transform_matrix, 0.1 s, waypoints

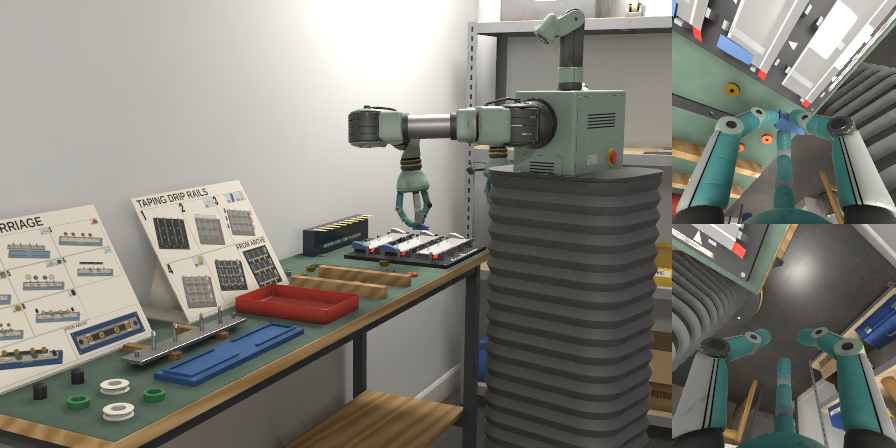R 406 -272 118, -6 0 -100, 27 -96 -2, 37, tips 0 -27 146, 23 14 147, -23 13 146. L 401 158 113, -7 -7 -100, -18 -98 8, 16, tips 0 16 146, 14 -8 146, -14 -9 146. Base. Camera -1134 2097 505, 68 -72 -16, -72 -69 0
right matrix: 0.960 0.272 -0.064 0.406 0.273 -0.962 -0.001 -0.272 -0.062 -0.017 -0.998 0.118; gripper: 0.037; thumb: 0.000 -0.027 0.146; index: 0.023 0.014 0.147; middle: -0.023 0.013 0.146
left matrix: 0.981 -0.184 -0.069 0.401 -0.188 -0.980 -0.066 0.158 -0.055 0.078 -0.995 0.113; gripper: 0.016; thumb: 0.000 0.016 0.146; index: 0.014 -0.008 0.146; middle: -0.014 -0.009 0.146
base: 0.000 0.000 0.000

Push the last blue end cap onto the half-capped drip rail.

right matrix: 0.960 0.272 -0.071 0.406 0.272 -0.962 -0.006 -0.271 -0.070 -0.014 -0.997 0.118; thumb: 0.000 -0.026 0.146; middle: -0.023 0.013 0.147
left matrix: 0.964 -0.264 -0.041 0.405 -0.264 -0.964 -0.010 0.158 -0.037 0.021 -0.999 0.074; gripper: 0.001; thumb: 0.000 0.011 0.144; index: 0.012 -0.007 0.145; middle: -0.009 -0.004 0.143
base: 0.000 0.000 -0.001
